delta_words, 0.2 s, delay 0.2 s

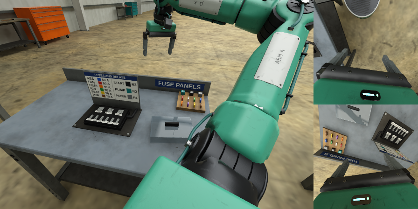R 5 193 644, -12 98 15, -93 -5 -37, 110. L -439 203 11, 0 100 0, -53 0 -85, 110. Base. Head -58 37. Camera 575, 0 61 80, 100 0 0

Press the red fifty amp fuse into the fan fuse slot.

R right 85 down 40 away 52 tipnear 2 cw 13 tipleft 2 L right 0 B500500500
